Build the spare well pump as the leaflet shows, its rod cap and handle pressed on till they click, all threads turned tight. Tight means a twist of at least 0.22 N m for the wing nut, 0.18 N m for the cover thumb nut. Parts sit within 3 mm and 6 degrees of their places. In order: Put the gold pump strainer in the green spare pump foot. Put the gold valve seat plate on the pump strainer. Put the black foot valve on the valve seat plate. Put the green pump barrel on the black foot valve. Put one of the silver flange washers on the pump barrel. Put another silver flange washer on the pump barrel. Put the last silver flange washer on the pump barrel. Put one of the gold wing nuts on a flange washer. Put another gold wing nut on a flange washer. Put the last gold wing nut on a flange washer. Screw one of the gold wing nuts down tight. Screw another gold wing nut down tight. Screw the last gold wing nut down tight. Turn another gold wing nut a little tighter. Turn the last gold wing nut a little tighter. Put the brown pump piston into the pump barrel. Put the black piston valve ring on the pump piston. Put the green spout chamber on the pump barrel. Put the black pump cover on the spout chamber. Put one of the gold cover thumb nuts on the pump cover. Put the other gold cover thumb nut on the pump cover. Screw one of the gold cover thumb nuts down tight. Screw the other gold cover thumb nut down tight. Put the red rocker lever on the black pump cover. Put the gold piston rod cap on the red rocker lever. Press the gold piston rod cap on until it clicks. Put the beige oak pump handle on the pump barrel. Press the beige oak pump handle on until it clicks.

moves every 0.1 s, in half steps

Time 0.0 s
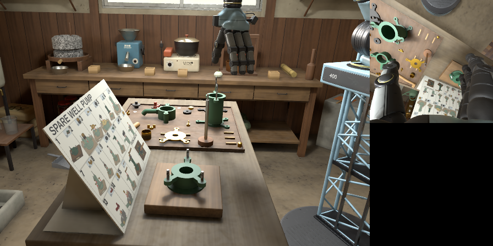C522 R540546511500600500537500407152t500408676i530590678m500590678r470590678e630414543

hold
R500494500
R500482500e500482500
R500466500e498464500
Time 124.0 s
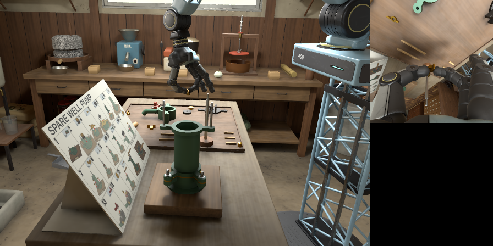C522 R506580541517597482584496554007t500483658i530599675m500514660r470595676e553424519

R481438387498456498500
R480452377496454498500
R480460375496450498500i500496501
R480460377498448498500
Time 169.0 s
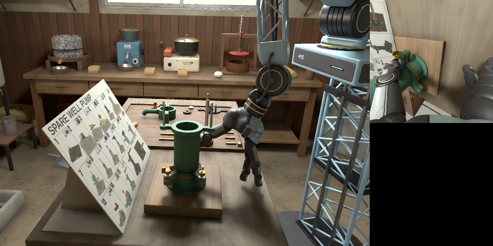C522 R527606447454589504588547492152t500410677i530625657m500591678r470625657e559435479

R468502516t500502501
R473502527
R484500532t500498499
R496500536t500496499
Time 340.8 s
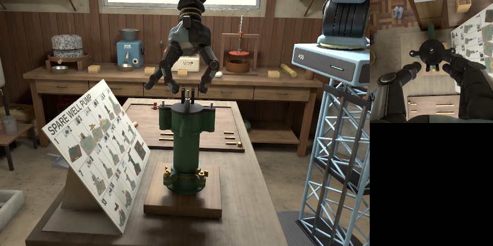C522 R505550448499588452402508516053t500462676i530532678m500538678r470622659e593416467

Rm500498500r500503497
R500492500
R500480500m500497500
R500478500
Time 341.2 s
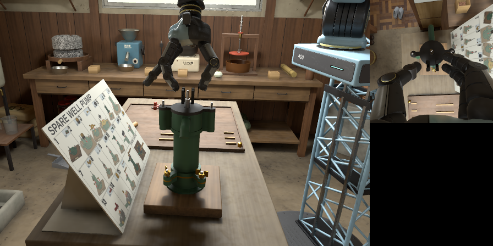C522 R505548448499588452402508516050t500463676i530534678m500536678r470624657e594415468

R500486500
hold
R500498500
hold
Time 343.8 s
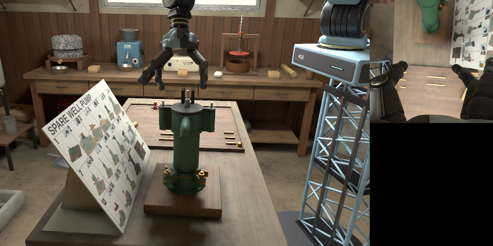C522 R499562495505593463400506502108t500430676i530625657m500561678r470624657e573423477

R485544613514486502500t500508499m500489500e443536520
R485544613514486502500t500508500m500489500e443540522
R483546613514486504500t500509500m500489495e445540526
R485546611514486504500t500509500m500489490e446540530
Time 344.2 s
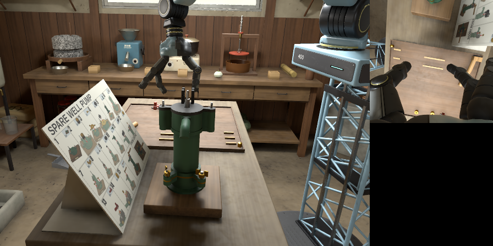C522 R496572520506596473400504492085t500439676i530625657m500547677r470624657e560432483

R487546611514486504500t500510500m500489486e446540532
R485544611513486506500t500509500m500490487e448542534
R485544613513486506500t500509497m500490492e449542538
R487546613511486505500t500510492m500490497e451542543
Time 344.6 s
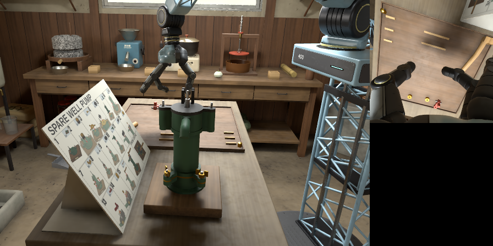C522 R493582545506598482402503481060t500449675i530625657m500533661r470624657e548441491

R485546611511488505500t500511487m500494499e452542547
R485546611511488505500t500511485m500495500e456542549
R485544611511488505500t500510489m500495500e458542553
R487546611511488505500t500508495e459544558
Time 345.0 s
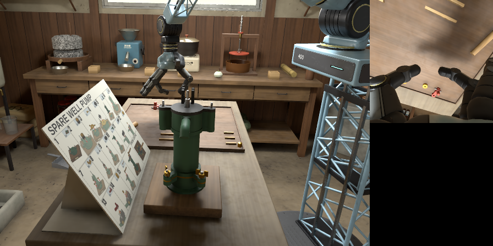C522 R490592570505599490404502472037t500465659i530625657m500525660r470624657e538451503

R487546613511488505500t500507499e463544562
R485546611509490507500t500506501e464544566
R488548605507492507500t500505501e466548569
R489550595507492505500t500502500m500498499
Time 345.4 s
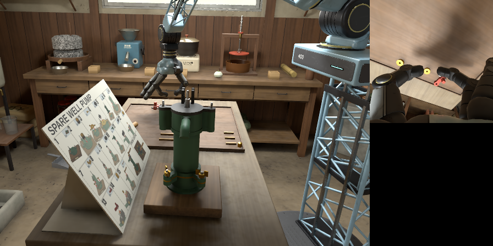C522 R487603594502600497406500465027t500472658i530625657m500522660r470624657e529461518

R490548571t500504498i500496504m500493497r500496504
R493540545504498502500t500502500i500500499m500501500r500501500
R497526522t500502499i500499501m500498499r500499501
R499512508t500501501i500502498m500504502r500501499
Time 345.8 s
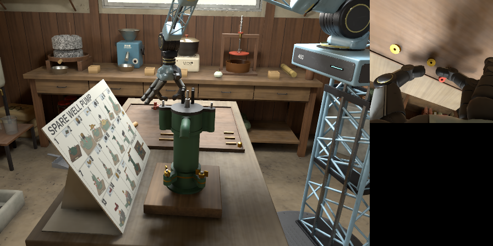C522 R486611606501600499407501462022t500474657i530623658m500520659r470623658e526469527

Rr500502498
hold
Rm500501500
hold
hold
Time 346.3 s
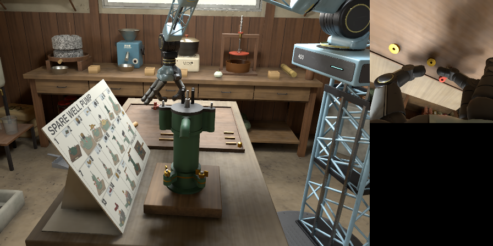C522 R485612606500600500407500462024t500475658i530624657m500522660r470623659e525469527

R500520500
R498538498e491526505
R498542498e490532503
R500532498e494522503
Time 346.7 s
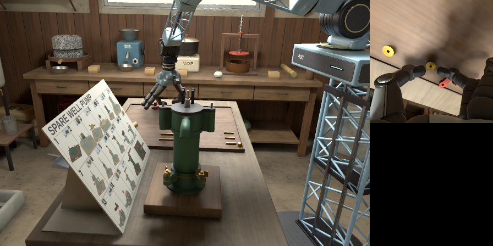C522 R485617606501600500407500462024t500475658i530624657m500522660r470623659e524473528

R502518500e496514504
hold
R500500500
hold
Rt500502500m500498500r500502498
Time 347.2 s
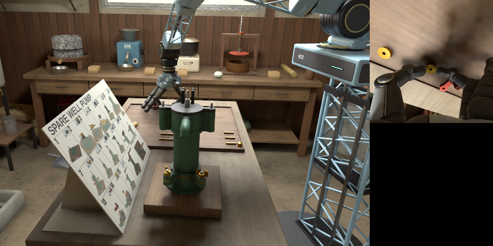C522 R485620606500600500407500462024t500475658i530624657m500522660r470623659e523475528

Rt500506500m500495500
hold
Rt500501500m500495500
Rt500500498i500499501m500497498
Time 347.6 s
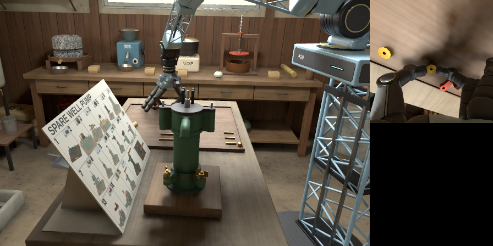C522 R485620606500600500407500462019t500478659i530624657m500520661r470622660e523475528

Rt500502498i500495505m500495497r500499500
R500500500i500493506r500497502
R500492500i500493506m500496498r500497503
R500482500t500504498i500494504r500499500
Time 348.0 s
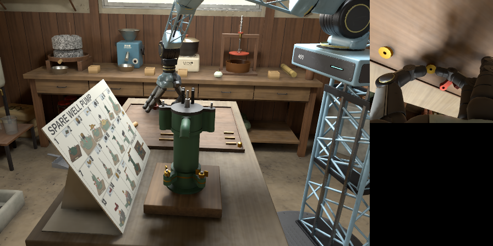C522 R485619606500600500407500462018t500478658i530618663m500519659r470616665e524475528

R500474500i500494505m500495498r500499500
R500470500t500504498i500493505m500494498r500496503
R500470500t500505498i500492505m500493497r500492505
R500470500i500495503r500492505
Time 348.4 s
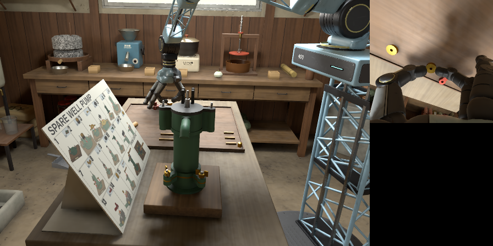C522 R485614606500600500407500462017t500478658i530610669m500519660r470612667e525470527

R500480500i500494504m500492497r500492505
Ri500492504r500492505
Ri500493504r500492505
hold
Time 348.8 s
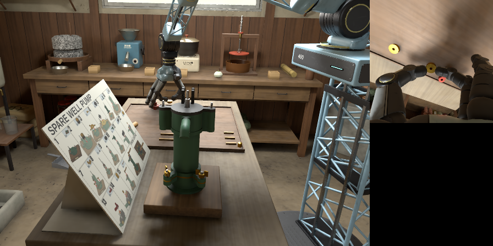C522 R485612606500600500407500462017t500478658i530601674m500518660r470600674e526468527

R500496496i500495502r500497501
R501478478500498500500e507484477
R501460456500494500500e517464458
R502450428500492500500i500498501r500497501e525452440
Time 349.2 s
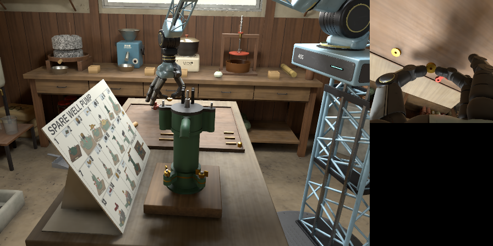C522 R485606599500600500409500460017t500478658i530596676m500518660r470598675e527465523

R501448405500488500500e533448425
R500446391500486500500e540446418
R503446386500484500500e546446417
R503448386500484498500e550448419
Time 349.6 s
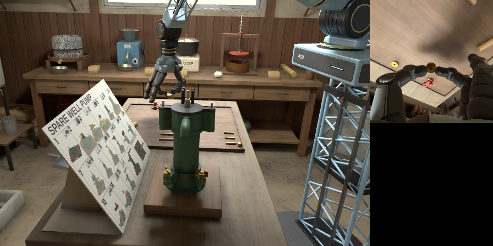C522 R486594576499600500413499450017t500478658i530595676m500518660r470595676e536452505

R503450384500482498500e551452423
R503450384500480498500e555456426
R503450384498480498500e558458430
R503450386498480500500e560460436
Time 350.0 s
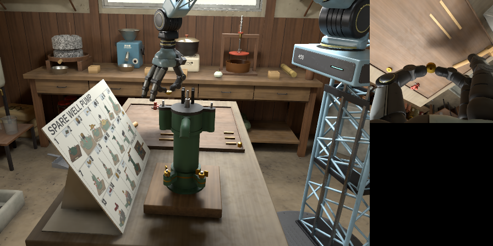C522 R486583550500600500422500438017t500478658i530595676m500518660r470595676e548442489

R501450385500480500500e561462439
R501450383500480498500e561464443
R501448383500478498500e562468449
R503450386498478500500e562470453
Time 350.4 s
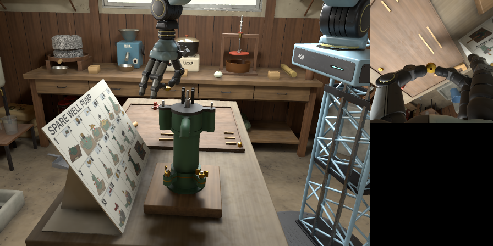C522 R487572525500600500433500426017t500478658i530595676m500518660r470595676e562434476

R503450386498478500500e562474455
R503450384500478500500e559476460
R503450384500478498500e558478464
R503450386500480498500e554482468
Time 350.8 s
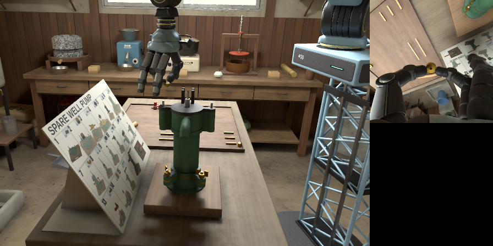C522 R487561499500600500446500416017t500478658i530595676m500518660r470595676e576428467

R501448385500480500500e552486470
R501450383498480500500e548488471
R503450384498480500500e543490475
R503450386498482500500e539494476
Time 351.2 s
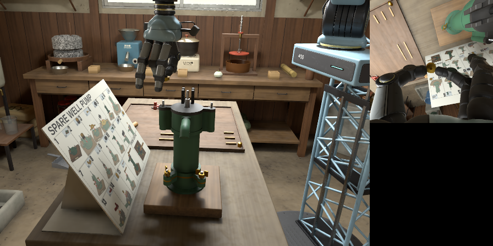C522 R488550474500600500460500409017t500478658i530595676m500518660r470595676e587425460

R503452386500482500500e535498478
R504456382500484500500e529504477
R502464381500486500500e523510474
R503494390498488500500e510524469
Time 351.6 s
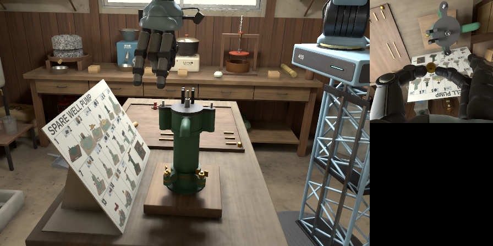C522 R488541448500600501470500404017t500478658i530595676m500518660r470595676e594426454

R503528406498488500500e500534466
R500552444
R501556476
R500538498
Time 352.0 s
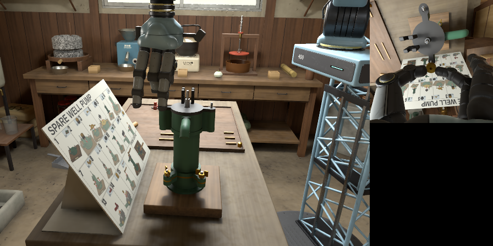C522 R488552437500600500474500403017t500478658i530595676m500518660r470595676e593433448

R500516502
R500506502
hold
R500500502
hold
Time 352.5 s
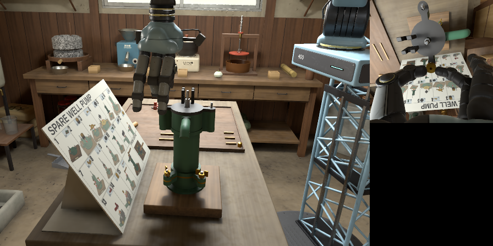C522 R488553437500600500474500403017t500478658i530595676m500518660r470595676e592434448

hold
R500502500
R500506500
R498508500
R498506500
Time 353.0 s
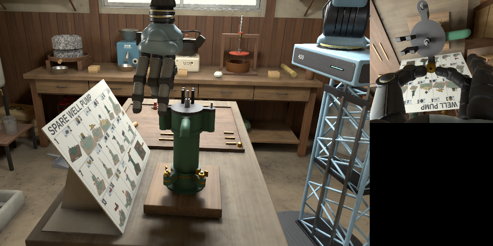C522 R488554437500600500474500403017t500478658i530595676m500518660r470595676e591434448

R498504502
R500504502t500506498m500491496
R500506502
R500510500
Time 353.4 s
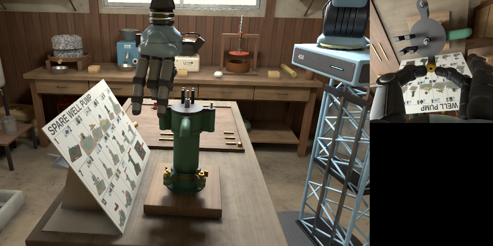C522 R488555437500600500474500403016t500478659i530595676m500518660r470595676e591435448

R500510500
R500510500
hold
hold
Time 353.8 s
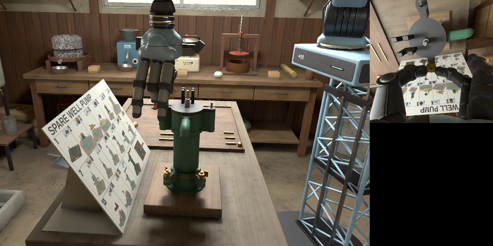C522 R488557437500600500474500403016t500479658i530595676m500518660r470595676e591435448

R498502502
R496502500
hold
R498502498
R500502498e503504494
R502502498
R504502502
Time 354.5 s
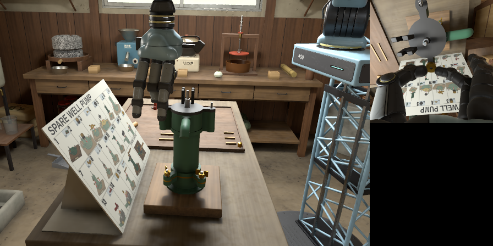C522 R488557437500600500474500403016t500479659i530595676m500518660r470595676e591436447

R504502504
R501502506
R499502506
R498502504
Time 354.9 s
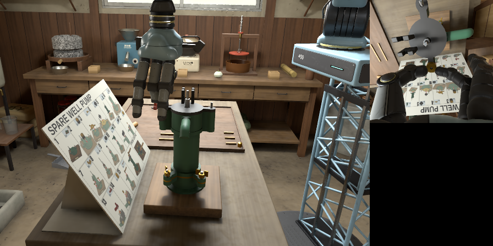C522 R488557437500600500474500403016t500479658i530595676m500519660r470595676e591435447

R496502504
R496502502
R496502500
hold
R500502500
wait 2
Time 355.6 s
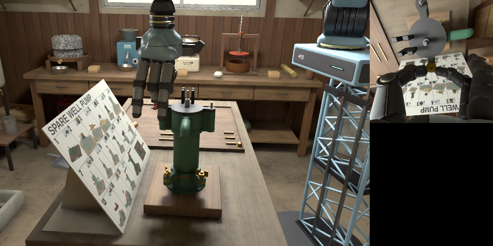C522 R488557437500600500474500403016t500479659i530595676m500518660r470595676e591436447

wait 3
R498504502t500502499m500495498
Rt500501500m500499500
Rt500499500m500501500
hold
Rt500498500m500502500
Rt500498500m500502500
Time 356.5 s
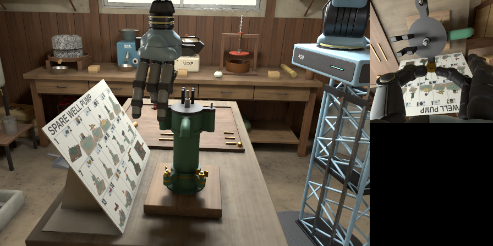C522 R488557437500600500474500403019t500478659i530595676m500520660r470595676e590436447

Rt500497500m500504500
hold
Ri500512494r500512494
Ri500517491r500517491
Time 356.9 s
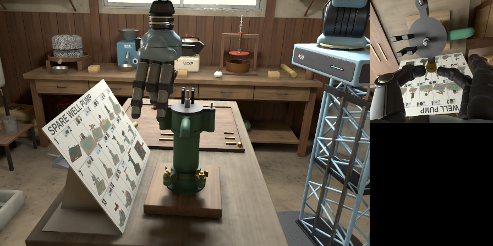C522 R488557437500600500474500403024t500476658i530598675m500523660r470598675e590436447

Ri500520487r500517490
Ri500515490r500516489
Ri500513490r500513490
Rm500499500
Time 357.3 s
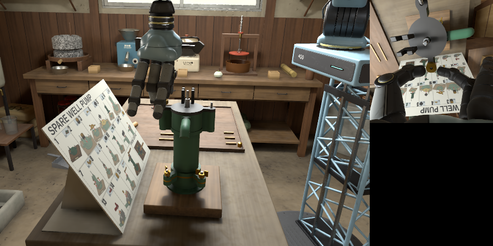C522 R488557437500600500474500403025t500475658i530621661m500523660r470620661e590436447

Rr500505496
R502482502i500503497
R502454504500502500500t500500499
R503434523500506500500i500503497r500501499e518470516
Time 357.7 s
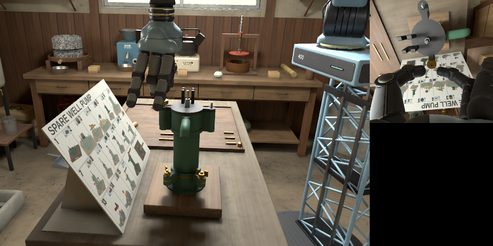C522 R488551438500600500473500404024t500475658i530622660m500522660r470623658e592433449

R506428553500510500500i500504496e521460525
R510448584500514498500e516456534
R514482608500516498500e504464535
R514514620500516500500i500503497e494474532
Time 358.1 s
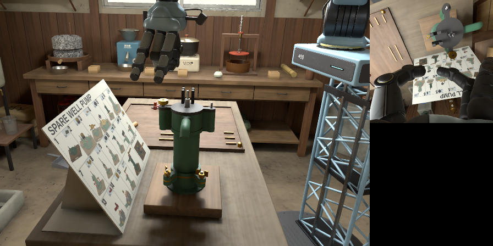C522 R491543457500600499463499407024t500475658i530622660m500522660r470623658e595425455

R514532620500518500500e487482527
R514536620502520500500e481490524
R515538618502520500500e477494526
R517538619502520498500i500503497e471496527
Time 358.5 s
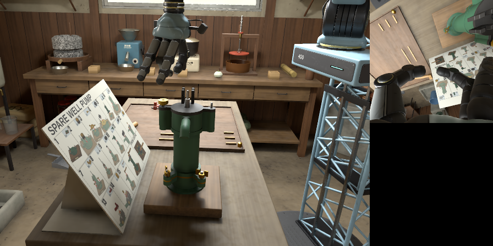C522 R494550480500600499452499413024t500475658i530621660m500522660r470623658e591421462

R517538619502522498500e467500526
R515538618500524500500e463502528
R515538618500524500500i500503497e458504529
R517538619502522500500e454508531
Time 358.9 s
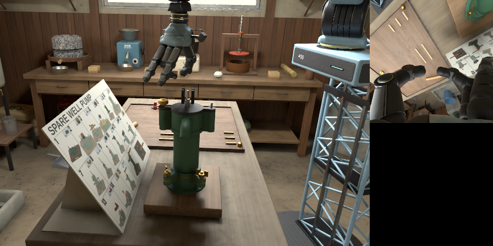C522 R498560509500600499435499424024t500475658i530619662m500522660r470623658e583422468

R517538619502522500500i500503497e452510535
R515538616500524500500i500503497e447514538
R515538618500524500500i500503497e445516544
R515538618502524500500i500503497e442518548
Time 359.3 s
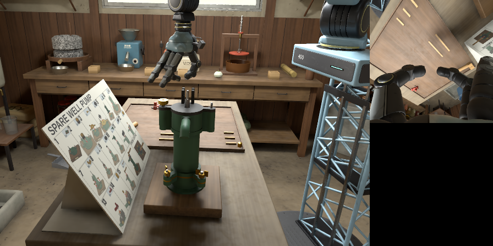C522 R501568535500600499423500436024t500475658i530617664m500522660r470623658e571424478

R517538619502524500500e440522549
R517538617500524500500e439524555
R517538619500522500500e439528561
R517538619502522500500e440530564
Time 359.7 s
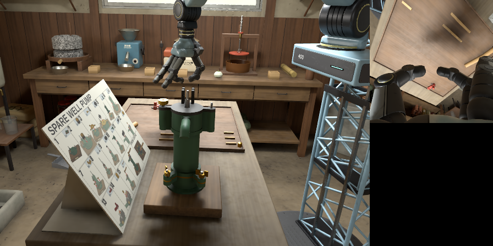C522 R505577561500600499413500451024t500475658i530616665m500522660r470623658e557430490

R515536618502520500500e442532568
R515538616500520500500e443536574
R517540619500520500500e447538578
R517546615502520502500e448544581
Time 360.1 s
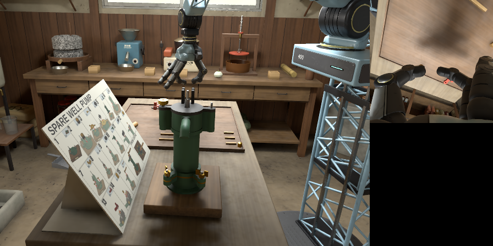C522 R509586587501600499406500465024t500475658i530616665m500522660r470623658e545438507

R516556609502518502500e448550581
R514572592502516500500e449560579
R508586573500514500500e452566571
R507586547500510502500e462564554
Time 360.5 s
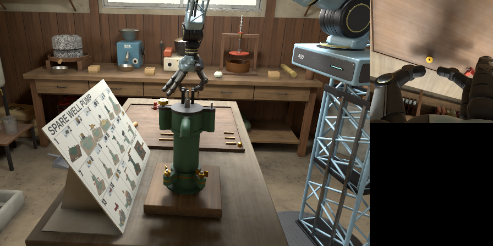C522 R511602606501600499403500477024t500475658i530616665m500522660r470623658e533451524

R506574521502506502500e474550535
R502550504i500506495e484532518
R498524500
R500510500i500505496
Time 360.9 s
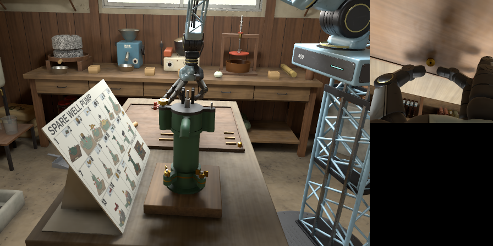C522 R511612607500600500402500478024t500475658i530618663m500522660r470623658e529459529

Ri500505496
Ri500505496
Ri500505496
R500500500
hold
Ri500502498
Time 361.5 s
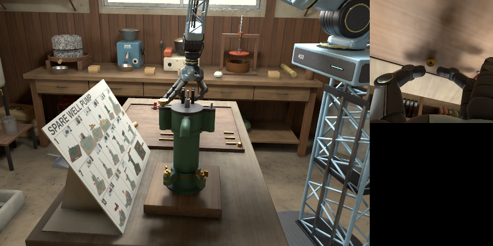C522 R511612607500600500402500478024t500475658i530623659m500522660r470623658e529459529

R500510500
R500530500
R500540500
R500538500
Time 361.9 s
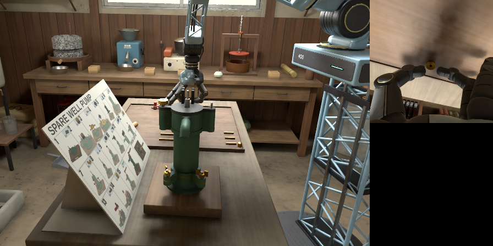C522 R511617607500600500402500478024t500475658i530623659m500522660r470623658e528463531

R500526500
hold
hold
hold
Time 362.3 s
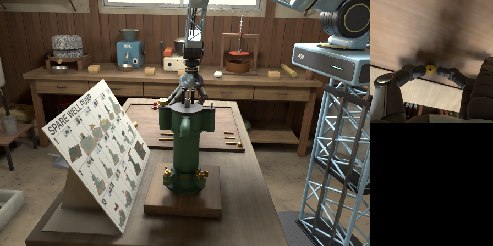C522 R511620607500600500402500478024t500475658i530623659m500522660r470623658e527465533

R502500500
Rt500503500i500502498m500496500
Rt500505500m500495500
Rm500495500
